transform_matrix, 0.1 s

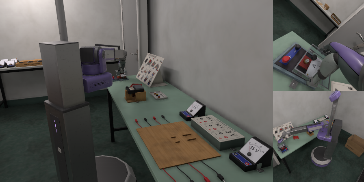R 724 492 91, 0 -1 -100, 51 86 -1, 93, tips 15 -14 121, 22 105 118, 4 103 123, -12 104 119, -28 97 101. Base. Camera -777 -1274 606, 67 68 -31, 71 -71 -4
matrix: -0.858 0.514 -0.002 0.724 0.514 0.858 -0.009 0.492 -0.003 -0.009 -1.000 0.091; gripper: 0.093; thumb: 0.015 -0.014 0.121; index: 0.022 0.105 0.118; middle: 0.004 0.103 0.123; ring: -0.012 0.104 0.119; little: -0.028 0.097 0.101
base: 0.000 0.000 0.000

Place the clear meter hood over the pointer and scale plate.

matrix: -0.874 0.487 -0.003 0.727 0.487 0.874 -0.003 0.501 0.001 -0.004 -1.000 0.088; gripper: 0.088; thumb: 0.013 -0.005 0.122; index: 0.021 0.096 0.121; middle: 0.005 0.095 0.124; ring: -0.012 0.099 0.120
